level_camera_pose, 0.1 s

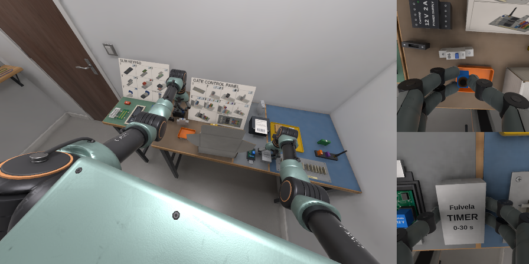R 423 766 343, 0 100 0, 97 0 -23, 51, tips 0 -34 146, 12 33 147, -12 33 147. L -100 626 595, 0 100 0, 97 0 -24, 8, tips 0 13 145, 12 -12 145, -12 -12 146. Base. Camera 1695, 0 83 56, 100 0 0
R606692336500600500597500477051t500500500i500500500m500500500 L475656399500600500597500476008t500500500i500500500m500500500 B500500500

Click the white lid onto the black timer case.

R606692336500600500597500477036t500514497i500490498m500490498 L475656399500600500597500476000t500475487i500522488m500525486
